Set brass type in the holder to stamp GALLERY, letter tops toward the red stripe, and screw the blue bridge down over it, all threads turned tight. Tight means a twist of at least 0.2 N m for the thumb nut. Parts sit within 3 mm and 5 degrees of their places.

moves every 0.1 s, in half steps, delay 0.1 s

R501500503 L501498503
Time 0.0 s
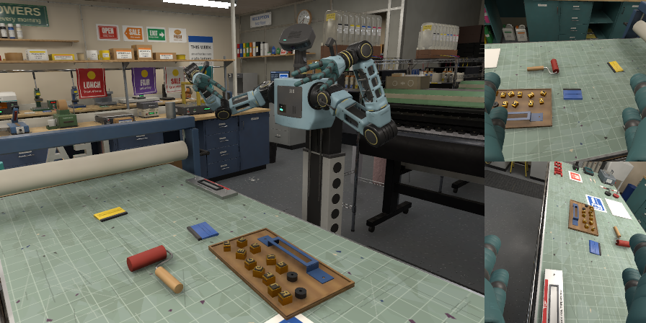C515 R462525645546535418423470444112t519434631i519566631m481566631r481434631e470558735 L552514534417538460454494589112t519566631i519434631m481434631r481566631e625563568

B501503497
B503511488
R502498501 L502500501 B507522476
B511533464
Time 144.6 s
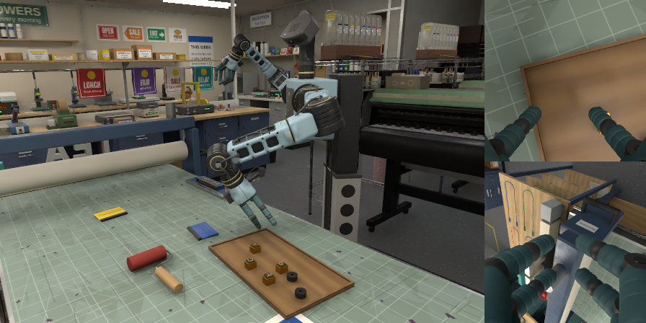C515 R470518710448582523564556447018t519483631i519517631m481517631r481483631e546519736 L510609485550586514526501403112t519592615i519408615m481468632r481532631e554536483

L556500373498556495500
L555500375497556494500e524502502
L555498375497556494500e527504501
L552500376496558495500e529504502
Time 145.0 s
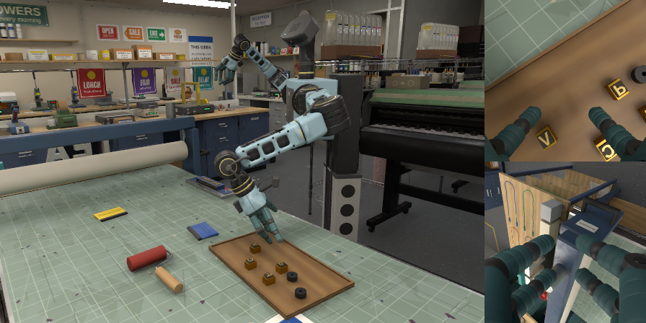C515 R470518710448582523564556447018t519483631i519517631m481517631r481483631e546519736 L519610463554584497493501400112t519592615i519408615m481468632r481532631e558535483

L553506378496556495500e526502503
L549514385496552495500e521502503
L541526408496542495500
L531534435496530498500
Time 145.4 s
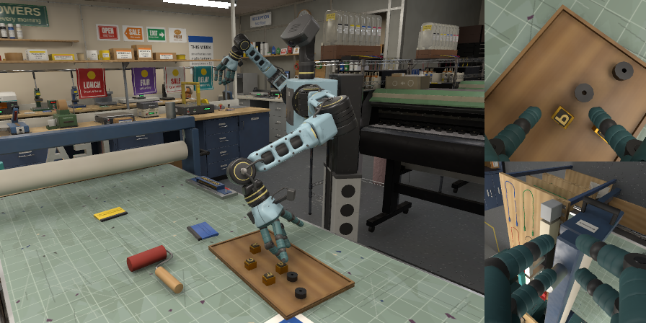C515 R470518710447582523564556447018t519483631i519517631m481517631r481483631e546519736 L527611442552583480463501407112t519592615i519408615m481468632r481532631e562536483

L517528464496518498500
hold
hold
L504498500
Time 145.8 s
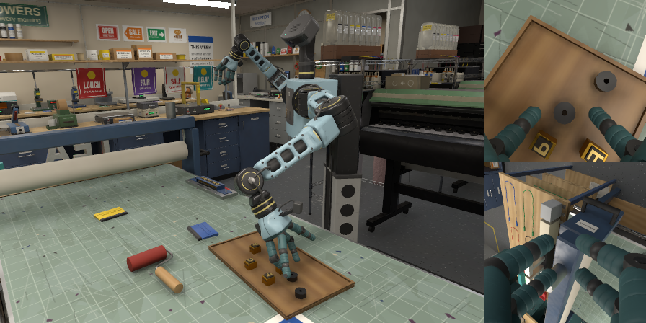C515 R470518710448582523564556447018t519483631i519517631m481517631r481483631e546519736 L529615435551582473453500412112t519592615i519408615m481468632r481532631e562536483

hold
L504498500500498500500
L502500501500490500500
L501500503500480500500
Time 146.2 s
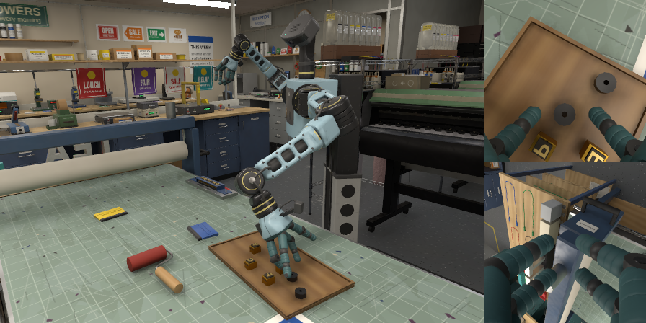C515 R470518710448582523564556447018t519483631i519517631m481517631r481483631e546519736 L530615435551582473454500411112t519592615i519408615m481468632r481532631e562536483

L500506504500472500500
L502514505500470500500
L503528504500478500500
L501536503499488502500
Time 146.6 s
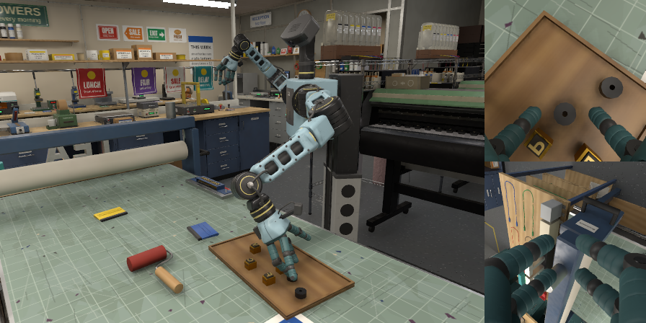C515 R470518710448582523564556447018t519483631i519517631m481517631r481483631e546519736 L530617436555582482468500405112t519592615i519408615m481468632r481532631e558537483

L502534501
L502526501
L502514501
hold
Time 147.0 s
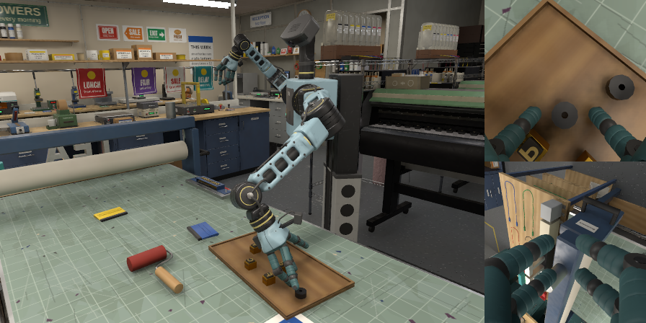C515 R470518710448582523564556447018t519483631i519517631m481517631r481483631e546519736 L530623436555582483471500404112t519592615i519408615m481468632r481532631e553538484

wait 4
L501498503
L502498505
hold
hold
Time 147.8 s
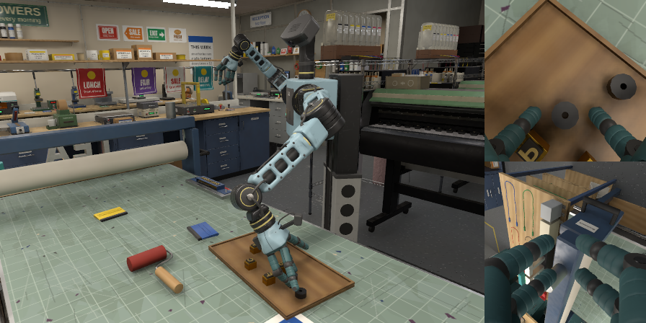C515 R470518710448582523564556447018t519483631i519517631m481517631r481483631e546519736 L530623436555582483471499404112t519592615i519408615m481468632r481532631e553538484

hold
Lm500508500r500492500
Lm500509500r500491500
Lm500509500r500491500
Lm500509500r500491500
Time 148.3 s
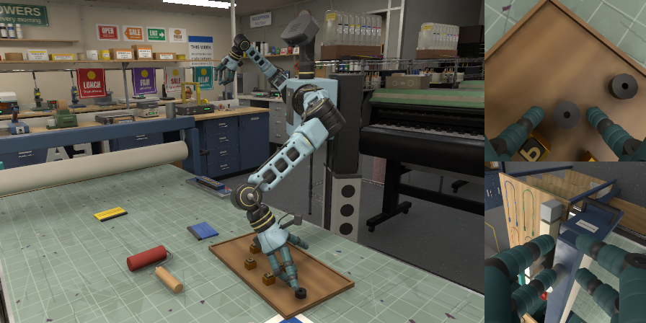C515 R470518710448582523564556447018t519483631i519517631m481517631r481483631e546519736 L530623437555582483471499404112t519592615i519408615m481473632r481527632e553538484

Lm500507500
hold
Lm500504499
Lm500505498r500496499
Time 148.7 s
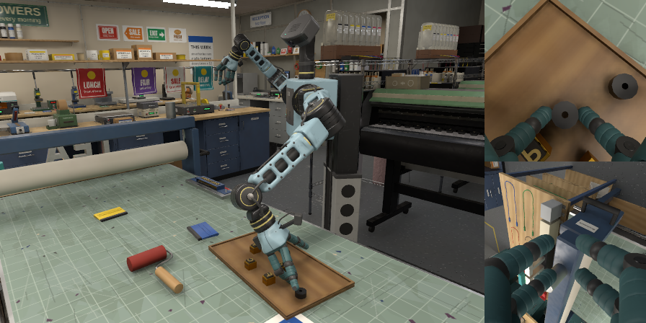C515 R470518710448582523564556447018t519483631i519517631m481517631r481483631e546519736 L530623437555582483471499404112t519592615i519408615m481480632r481520632e553538484

Lm500506498r500494498
Lm500506497
Lm500507497r500493497
Lr500492497
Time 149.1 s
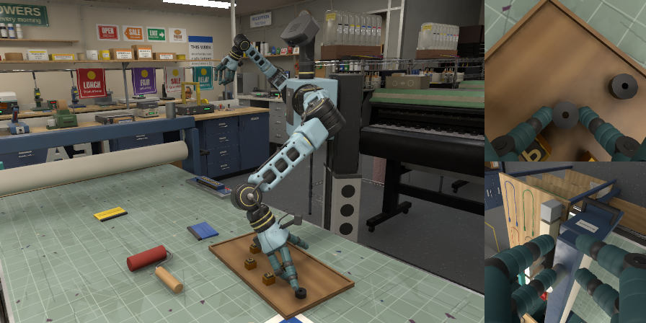C515 R470518710448582523564556447018t519483631i519517631m481517631r481483631e546519736 L530623437555582483471499404112t519592615i519408615m481481631r481520632e553538484

Lm500508498
L502496501
L502486501
L501472503
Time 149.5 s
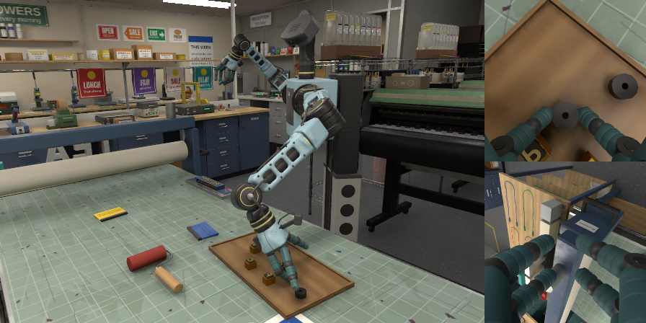C515 R470518710448582523564556447018t519483631i519517631m481517631r481483631e546519736 L530623437555582483471499404112t519592615i519408615m481481631r481519631e553538484

L499450511500498500500
L492436523500494500500
L481440551500484500500
L466456582501476498500
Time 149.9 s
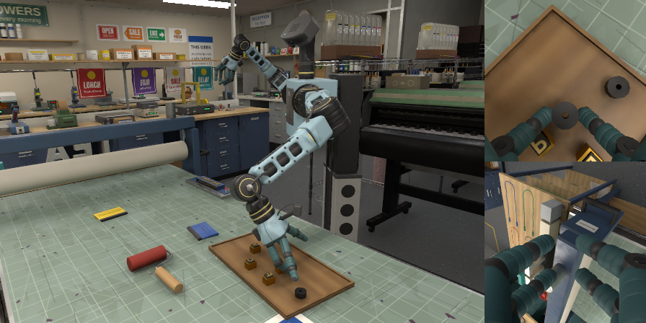C515 R470518710448582524564556447018t519483631i519517631m481517631r481483631e546519736 L529616438555582484472499404112t519592615i519408615m481481631r481519631e557537483

L452476608501468498500
L447490622501466498500
L444498627500464500500
L447500630502462501500
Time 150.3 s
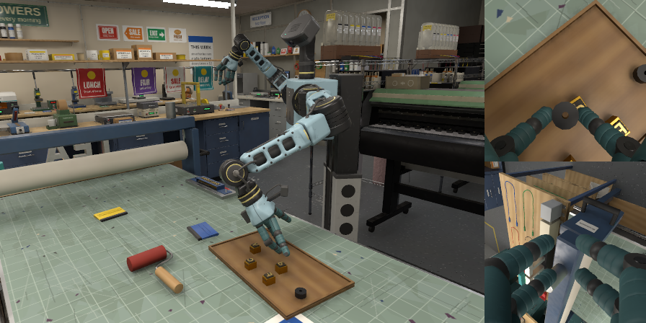C515 R470518710448582524564556447018t519483631i519517631m481517631r481483631e546519736 L522611454557582492488499401112t519592615i519408615m481481631r481519631e557536483

L447498630503462499500
L446498632503460499500
L444500631503462499500
L444500631502462501500
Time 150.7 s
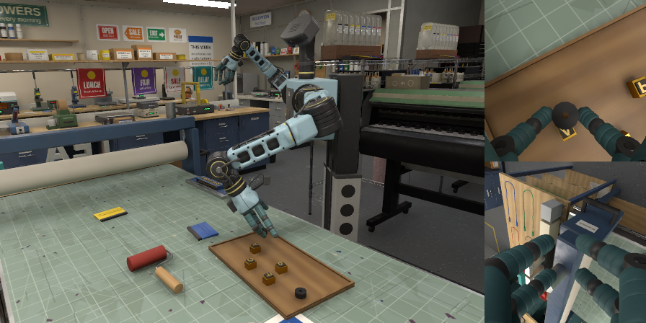C515 R470518710448582524563556447018t519483631i519517631m481517631r481483631e546519736 L513611476557582504509499400112t519592615i519408615m481481631r481519631e551536484

L445500630502462501500e451500507
L447498630502460501500e450496509
L445498630502460501500
L445498630502462501500
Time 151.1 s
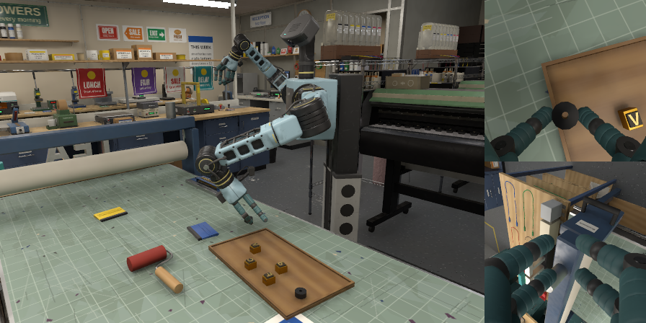C515 R470518710448582524564556447018t519483631i519517631m481517631r481483631e546519736 L503611498554582516531499405112t519592615i519408615m481481631r481519631e544537485

L444500631503462499500
L446500632503462499500
L446500632502462501500
L447500630504462502500e449502522
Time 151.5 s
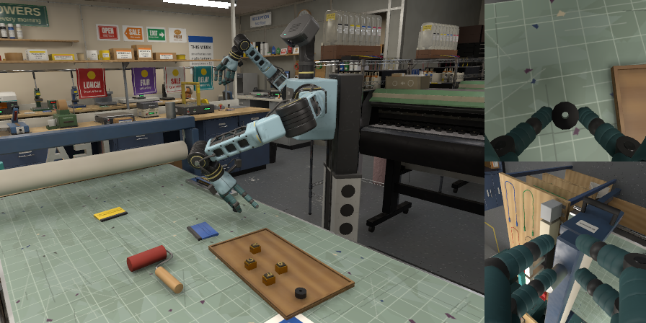C515 R470518710448582523564556447018t519483631i519517631m481517631r481483631e546519736 L493611521550582528551499414112t519592615i519408615m481481631r481519631e534537488

L447500630504462502500e447500526
L447500630502460501500
L445498630502460501500
L447500630502460501500
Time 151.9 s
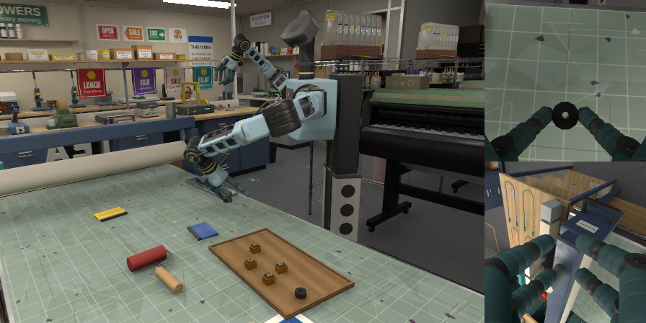C515 R470518710448582523564556447018t519483631i519517631m481517631r481483631e546519736 L483611543542582538568499427112t519592615i519408615m481481631r481519631e525537492

L446498632502462501500
L447500630502462501500e439504549
L447498630502462501500
L447498630501462503500
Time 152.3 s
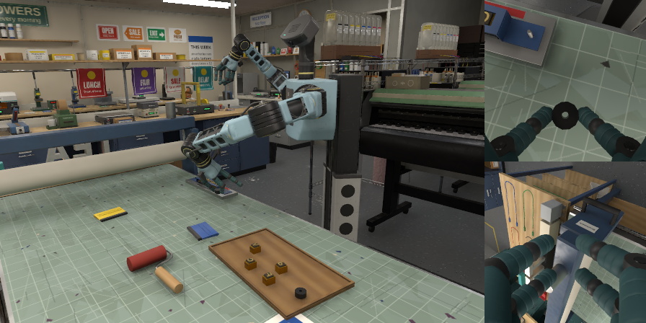C515 R470518710448582523564556447018t519483631i519517631m481517631r481483631e546519736 L474611565533582546582499443112t519592615i519408615m481481631r481519631e515539499

L447500630501462503500
L447500630501460503500e446502566
L446500632504460502500e445502575
L447498630504460502500e446500582
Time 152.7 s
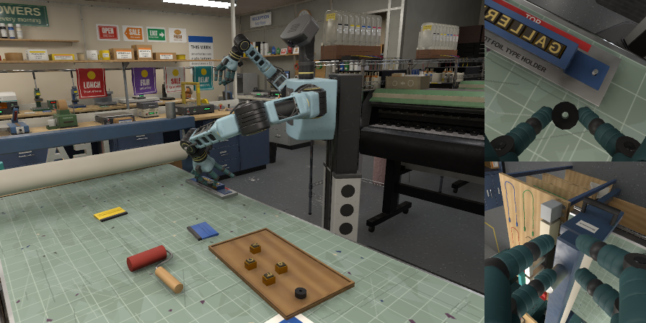C515 R470518711448582523564556447018t519483631i519517631m481517631r481483631e546519736 L464611587522583552593499463112t519592615i519408615m481481631r481519631e505540510

L447498630502462501500
L447498630501462503500
L447500630501462503500
L447500630501462503500e467500610
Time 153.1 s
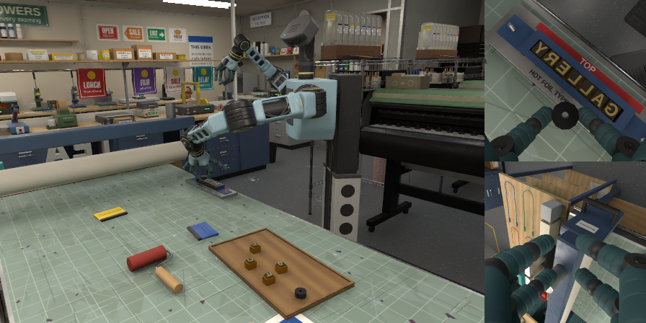C515 R470518711448582523563556447018t519483631i519517631m481517631r481483631e546519736 L454611610510582556599499484112t519592615i519408615m481481631r481519631e496540525

L449500627502462501500e471500619
L453500620502464501500e481500617
L463514596501470503500
L474524568501478503500
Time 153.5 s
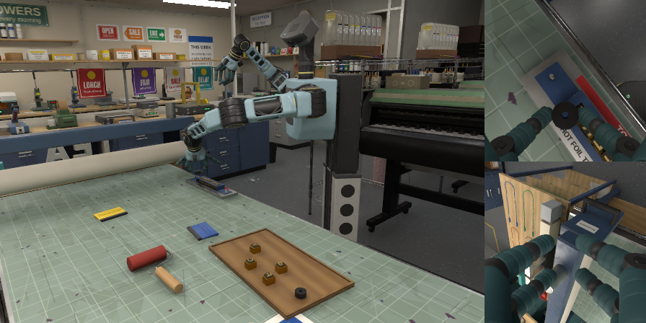C515 R470518711448582523563556447018t519483631i519517631m481517631r481483631e546519736 L444611632498582556600499505112t519592615i519408615m481481631r481519631e491540544

L487524536
hold
hold
hold
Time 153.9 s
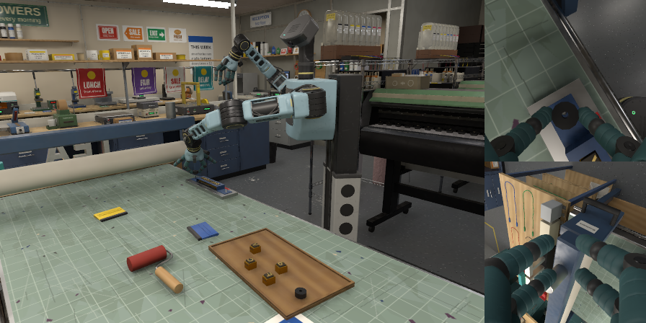C515 R470518711448582523564556447018t519483631i519517631m481517631r481483631e546519736 L441615641492582556599499515112t519592615i519408615m481481631r481519631e491542554

hold
hold
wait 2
L503500495
hold
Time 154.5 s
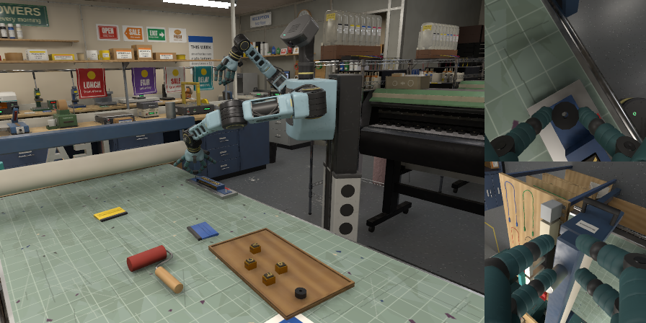C515 R470518711448582523564556447018t519483631i519517631m481517631r481483631e546519736 L441615641492582556599500515112t519592615i519408615m481481631r481519631e491542554

hold
L501498498
hold
hold
hold
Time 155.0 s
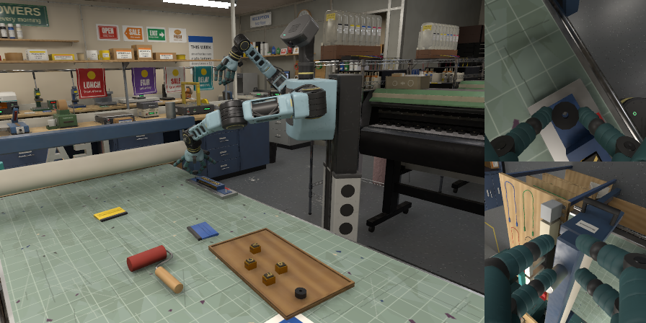C515 R470518711448582523564556447018t519483631i519517631m481517631r481483631e546519736 L440615641492582556599500515112t519592615i519408615m481481631r481519631e491543554

L501498498
L500500500
L500504500
L503506499
hold
L502502496
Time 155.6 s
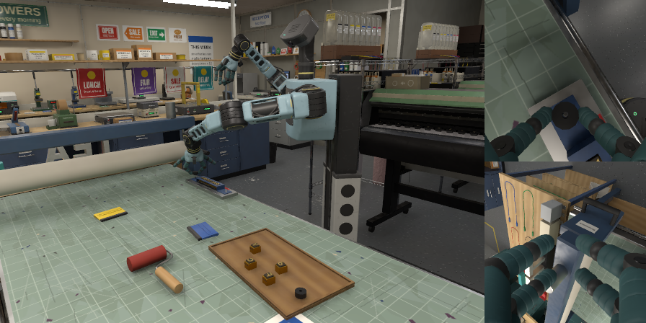C515 R470518711448582523564556447018t519483631i519517631m481517631r481483631e546519736 L440616641492582556599500515112t519592615i519408615m481481631r481519631e491543555

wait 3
L503498499
L503500499
L503506499
L504512497
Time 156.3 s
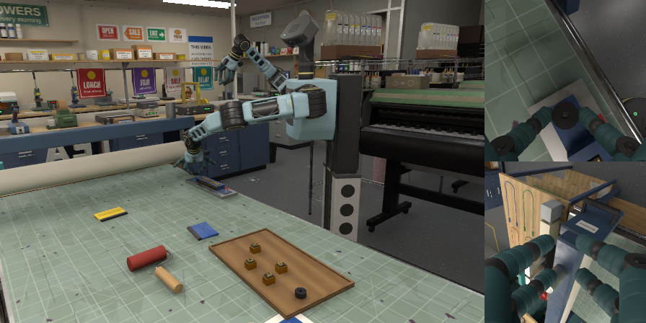C515 R470518711448582523564556447018t519483631i519517631m481517631r481483631e546519736 L440616641492582556599500515112t519592615i519408615m481481631r481519631e491544555

L504514497
L504514497
L503508499
hold
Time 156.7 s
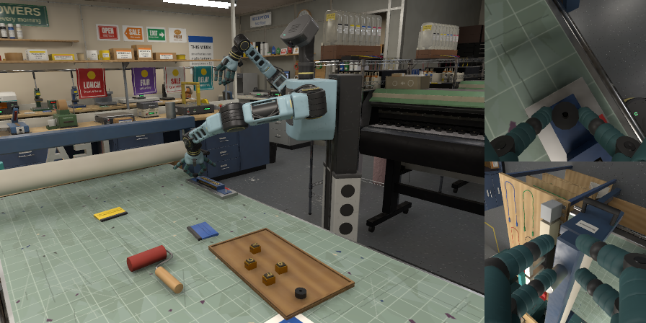C515 R470518711448582523564556447018t519483631i519517631m481517631r481483631e546519736 L440619641492582556599500515112t519592615i519408615m481481631r481519631e491545555

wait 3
Lm500493500r500507500
hold
Lr500507500
Lm500494500r500506500
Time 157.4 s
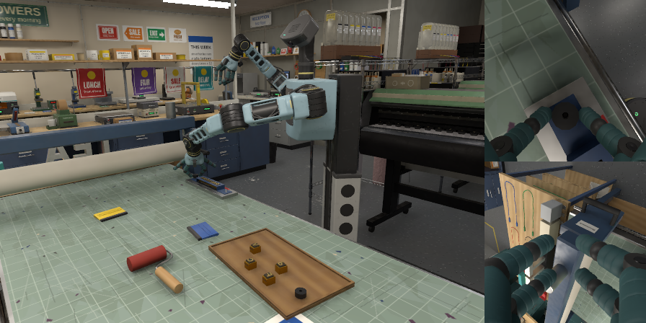C515 R470518711448582523564556447018t519483631i519517631m481517631r481483631e546519736 L440619641492582556599500515112t519592615i519408615m481478631r481523631e491546555

Lm500498500r500502500
Lr500499500
Lm500501500
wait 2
L504484497m500501500
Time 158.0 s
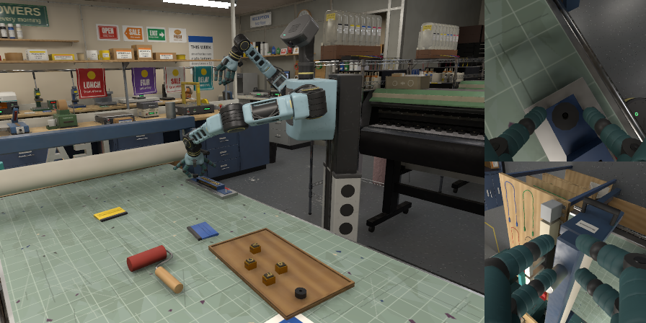C515 R470518711448582523564556447018t519483631i519517631m481517631r481483631e546519736 L440619641492582556599500515112t519592615i519408615m481474631r481526631e491546555

L503468495
L508450481500494500500
L516444463500488500500e494436453
Re500498500 L529454434499476502500e498418428
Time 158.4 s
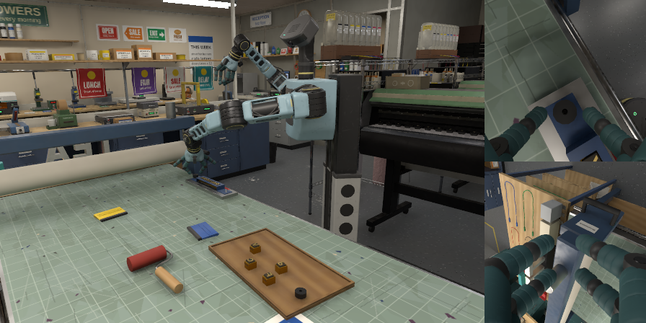C515 R470518711448582523564556447018t519483631i519517631m481517631r481483631e546519736 L441614639490582556599500517112t519592615i519408615m481474631r481525631e491543553

L540474406497466501500e507404421
L550490384496458498500e518402417
L555496375497454496500e526416419
L558500372497454496500e534444409
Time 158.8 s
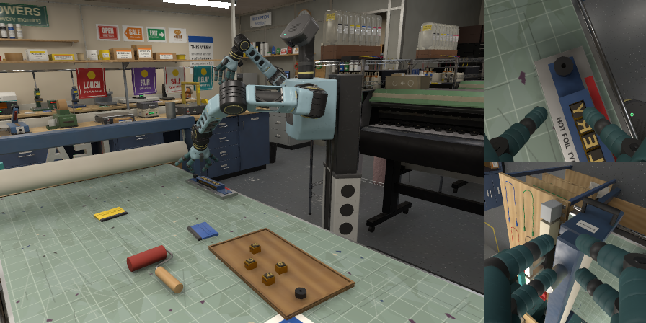C515 R470518711448582523564556447018t519483631i519517631m481517631r481483631e546519736 L447609624479583552593501536112t519592615i519408615m481474631r481525631e492527540

L559500375497454496500e542490386
L558500374497454496500e553530370
L555500375497452496500e565552369
L554500372496452498500e578556374
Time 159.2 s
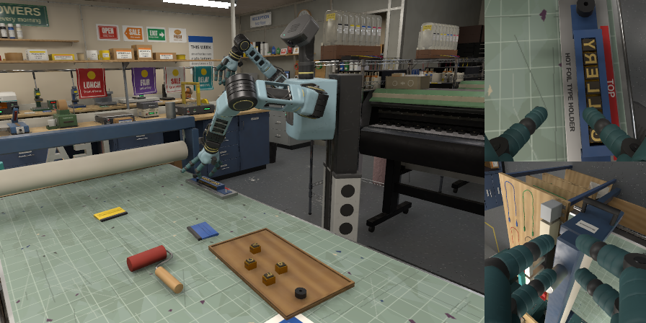C515 R470518711448582523564556447018t519483631i519517631m481517631r481483631e546519736 L456609602467584544580500560112t519592615i519408615m481475631r481525631e499521521

L553500374495452497500e587552388
L553500374495452497500e598548396
L552502371496452495500e604536411
L552502371497452496500
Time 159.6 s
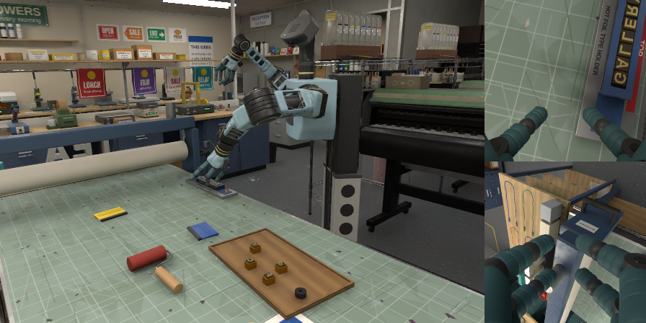C515 R470518711448582523564556447018t519483631i519517631m481517631r481483631e546519736 L465609581458585531560500580112t519592615i519408615m481475631r481525631e513530501

L551500373497452496500
L554502372497452496500
L553502374497452496500
L552502371497452496500
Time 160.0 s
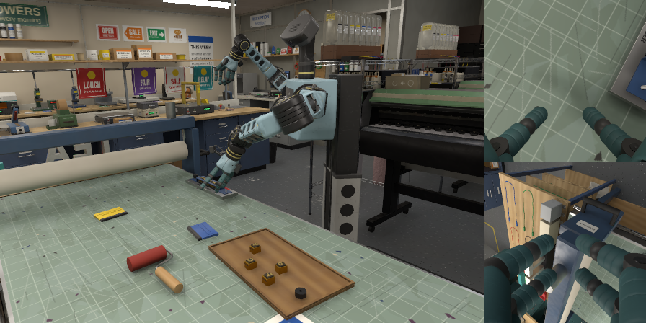C515 R470518710448582523564556447018t519483631i519517631m481517631r481483631e546519736 L473609559452586519536500593112t519592615i519408615m481475631r481525631e533535488

L552502371497452494500
L552500371497452494500
L554502372498452495500
L554502372497452496500
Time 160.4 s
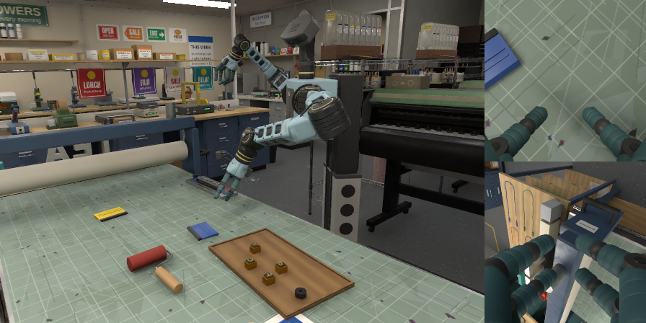C515 R470518710448582523564556447018t519483631i519517631m481517631r481483631e546519736 L482609537451587505508499600112t519592615i519408615m481475631r481525631e557537483

L552502371497452496500
L552500371498452495500
L553500370498452495500e597498531
L553500370498452495500e589502533
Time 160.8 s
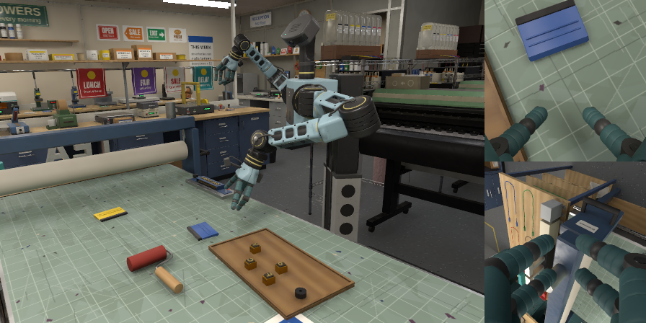C515 R470518710448582523564556447018t519483631i519517631m481517631r481483631e546519736 L490609515454588492481499598112t519592615i519408615m481475631r481525631e578537486

L554500372500452496500
L553500374500452496500
L551500373500452496500
L551500373500452496500e539500521
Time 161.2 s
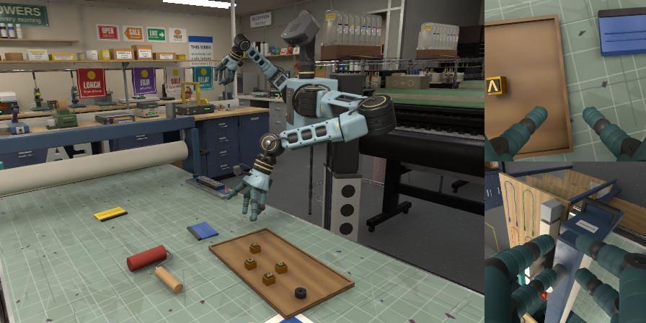C515 R470518710448582523564556447018t519483631i519517631m481517631r481483631e546519736 L499609493460590480454499589112t519592615i519408615m481475631r481525631e592537492

L551500373499452497500e529504518
L550500375501454498500e522506514
L550498375501454498500e510504508
L550498375502454496500e504504502
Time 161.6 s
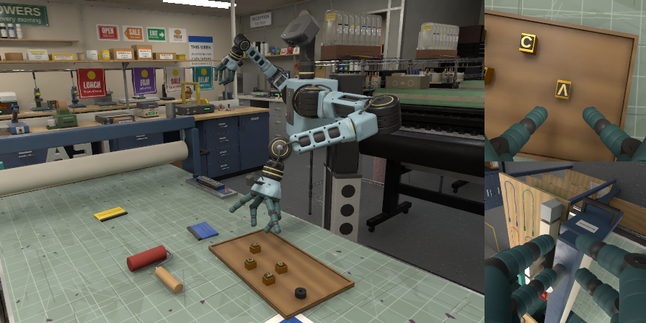C515 R470518710448582523564556447018t519483631i519517631m481517631r481483631e546519736 L508609471468590471431499573112t519592615i519408615m481475631r481525631e597537495

L550498375502452496500e493506496
L550498375502452496500
L549498374501452498500
L550498375501452498500
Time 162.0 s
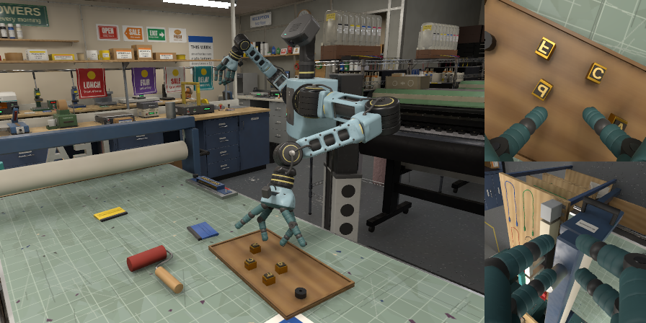C515 R470518710447582523564556447018t519483631i519517631m481517631r481483631e546519736 L516609449479592466414499551112t519592615i519408615m481475631r481525631e597538495

L550500375501454498500
L548510378501454498500e456510476
L545524385501458498500
L534534409501466498500
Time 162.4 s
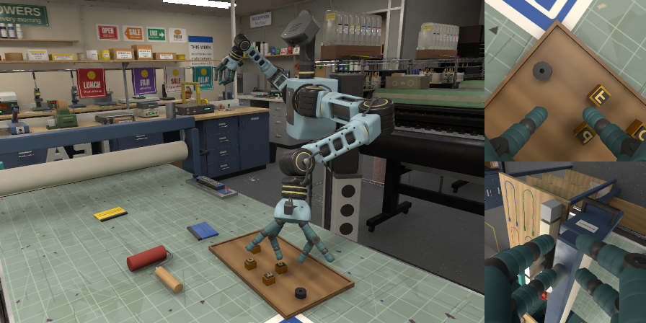C515 R470518710447582523564556447018t519483631i519517631m481517631r481483631e546519736 L525610428490592463403499525112t519592615i519408615m481475631r481525631e592539492

L524536436499476497500
L514526467
hold
hold
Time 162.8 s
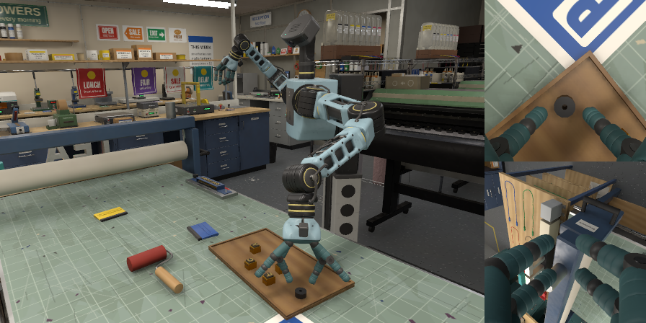C515 R470518710448582523564556447018t519483631i519517631m481517631r481483631e546519736 L529616417496593463401500512112t519592615i519408615m481475631r481525631e584540488

L502498501
hold
L500500500
L499506502
L499514502499498502500
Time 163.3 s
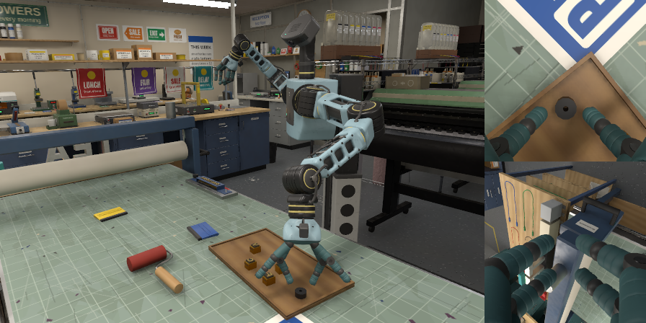C515 R470518710448582523564556447018t519483631i519517631m481517631r481483631e546519736 L529616417496593463401500512112t519592615i519408615m481475631r481525631e583540488

L501526503
L501536503
L501536503500500500500
L499528502
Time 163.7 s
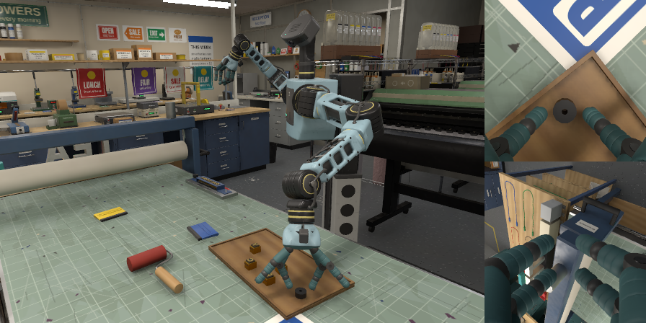C515 R470518710448582523564556447018t519483631i519517631m481517631r481483631e546519736 L529620417496592462401500511112t519592615i519408615m481475631r481525631e582541487

hold
L502506501
hold
hold
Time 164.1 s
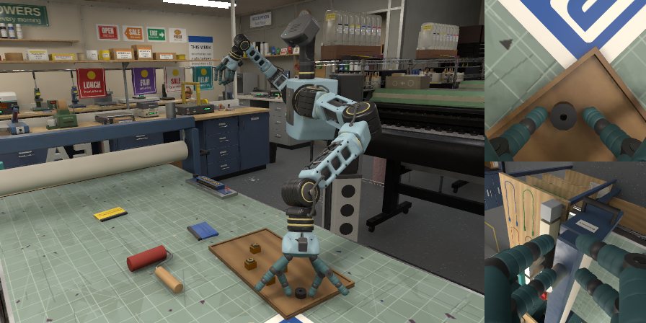C515 R470518710448582523564556447018t519483631i519517631m481517631r481483631e546519736 L529624417496593462401500511112t519592615i519408615m481475631r481525631e580541487

hold
hold
hold
L502498505
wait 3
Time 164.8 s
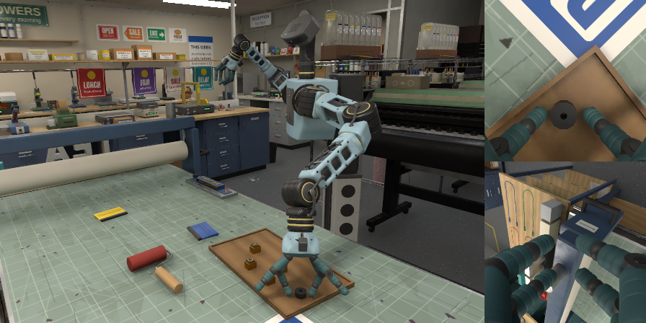C515 R470518710448582523564556447018t519483631i519517631m481517631r481483631e546519736 L529624417496593462401500511112t519592615i519408615m481475631r481525631e581541487

hold
Lm500507500r500493500
hold
hold
hold
